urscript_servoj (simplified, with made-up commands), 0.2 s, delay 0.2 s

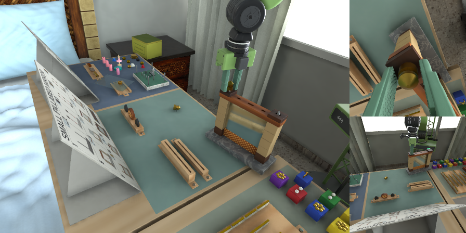R joints -2 25 115 0 40 -108, 728 20 211, 0 0 -100, -94 -33 0, 32. Torso joints 573. Base. Camera 957 686 585, -6 -80 -59, -100 4 4
servoj([-0.0302, 0.4442, 2.0025, 0.0017, 0.6982, -1.8817])
rq_move(176)
set_torso([0.573])
set_base([0.000, 0.000, 0.0000])

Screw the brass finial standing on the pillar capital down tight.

servoj([-0.0311, 0.4442, 2.0025, -0.0022, 0.6986, -2.5429])
set_base([0.000, 0.000, -0.0001])
